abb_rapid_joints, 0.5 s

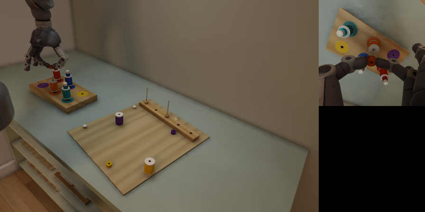R joints -24 48 13 91 -27 49 -80, 556 335 167, -1 0 -100, -37 93 0, 15, tips 0 -21 157, 30 95 176, 0 17 160, -30 95 176. Torso joints 897. Base. Camera -55 -521 606, 76 37 -53, 49 -87 8
MoveAbsJ [-24.5,48.5,13.2,91.3,-27.4,49.5,-80.3], vmax, fine, tool0;
g_MoveTo 14.7;
Set_thumb [0.0,-21.3,157.5];
Set_index [30.3,95.5,175.7];
Set_middle [0.0,16.7,159.6];
Set_ring [-30.3,95.1,176.4];
Set_torso [897.0];
Set_base [0.0,0.0,0.0];

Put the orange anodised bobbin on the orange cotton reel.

MoveAbsJ [-25.5,52.5,12.8,89.7,-27.6,46.1,-78.0], vmax, fine, tool0;
g_MoveTo 0.1;
Set_thumb [0.0,-15.9,155.2];
Set_index [30.3,95.1,175.9];
Set_middle [0.0,7.9,155.0];
Set_ring [-30.3,94.7,176.6];
Set_base [-0.1,0.0,0.0];
